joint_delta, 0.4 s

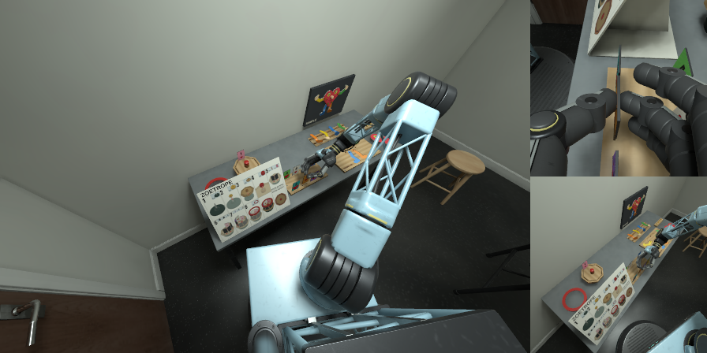R joints 41 57 16 95 20 74 -62, 580 -138 116, -31 75 -58, 93 38 -1, 0, tips 0 -12 175, 30 23 178, 0 9 177, -30 22 178. Torso joints 555. Camera 13 192 917, 59 -8 -81, -14 -99 0

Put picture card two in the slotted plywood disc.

R487449518495554509568500t500510495i500500500m500484492r500501500
